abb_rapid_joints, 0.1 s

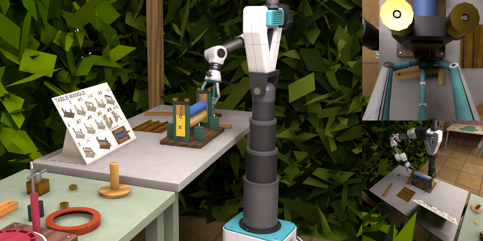R joints 70 60 -98 120 -102 56 -102, 346 -105 93, -1 33 -94, 94 -31 -11, 19, tips 0 -15 198, 13 9 199, -14 8 199. Torso joints 459. Base. Camera -894 2007 634, 54 -81 -24, -83 -55 -1
MoveAbsJ [70.5,60.1,-98.4,119.7,-101.5,56.4,-101.9], vmax, fine, tool0;
g_MoveTo 18.5;
Set_thumb [0.0,-14.8,198.2];
Set_index [13.1,9.0,198.8];
Set_middle [-14.0,8.4,199.4];
Set_torso [459.4];
Set_base [0.0,0.0,0.0];

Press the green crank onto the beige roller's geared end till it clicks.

MoveAbsJ [70.4,60.1,-98.4,119.7,-101.8,56.4,-101.7], vmax, fine, tool0;
g_MoveTo 3.6;
Set_thumb [0.0,-2.9,194.4];
Set_index [-4.0,1.0,191.8];
Set_middle [-0.1,-0.5,193.9];
